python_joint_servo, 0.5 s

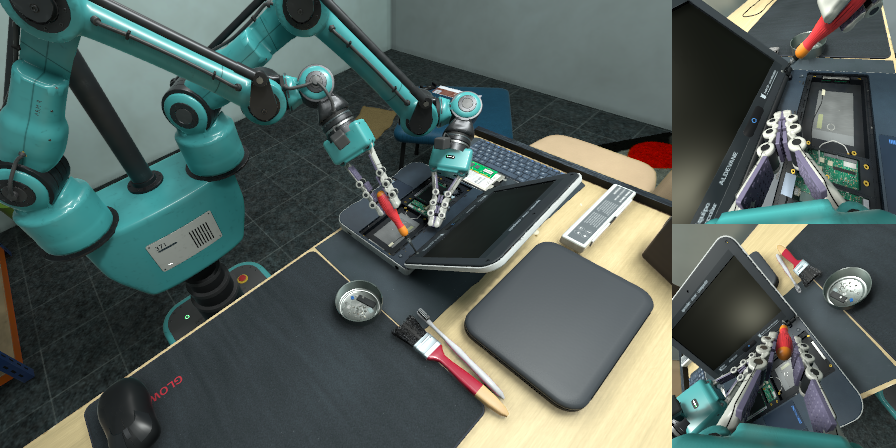R joints -58 40 128 -39 69 -61, 514 323 139, 69 0 -72, -58 -60 -55, 20. L joints 44 59 138 54 106 78, 566 421 51, 34 -75 -57, -91 -41 0, 0. Torso joints 162. Camera 876 -50 620, -58 40 -71, 65 75 -11
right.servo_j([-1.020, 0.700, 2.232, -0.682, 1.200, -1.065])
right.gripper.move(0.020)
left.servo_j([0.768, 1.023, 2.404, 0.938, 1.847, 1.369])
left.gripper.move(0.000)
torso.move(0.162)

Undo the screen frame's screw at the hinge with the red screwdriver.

right.servo_j([-1.016, 0.700, 2.244, -0.688, 1.187, -2.257])
right.gripper.move(0.000)
left.servo_j([0.766, 1.026, 2.405, 0.932, 1.848, 1.370])
